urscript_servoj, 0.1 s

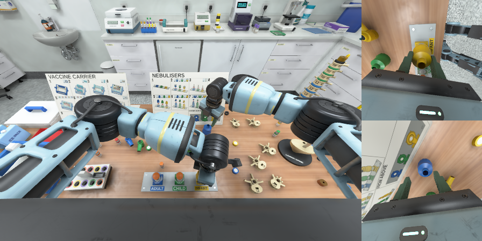R joints 100 24 -92 72 82 -80 -87, 581 -145 91, 0 2 -100, -69 -72 -1, 59. L joints 102 -3 -103 103 -103 80 3, 309 -90 87, 0 0 -100, -96 27 0, 43. Torso joints 444. Base. Head 0 50. Camera 168 0 592, 64 0 -77, 0 -100 0
servoj([1.7511, 0.4144, -1.6016, 1.2619, 1.4311, -1.3917, -1.5189]) # right
rq_move(119) # right
servoj([1.7726, -0.0496, -1.7957, 1.7945, -1.7976, 1.4037, 0.0440]) # left
rq_move(155) # left
set_torso([0.444])
set_base([0.000, 0.000, 0.0000])
set_head([0.0000, 0.8788])

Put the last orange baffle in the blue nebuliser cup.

servoj([1.7513, 0.4139, -1.6013, 1.2598, 1.4316, -1.3916, -1.5204]) # right
servoj([1.8022, -0.0580, -1.8267, 1.7947, -1.7847, 1.3697, -0.3983]) # left
rq_move(167) # left
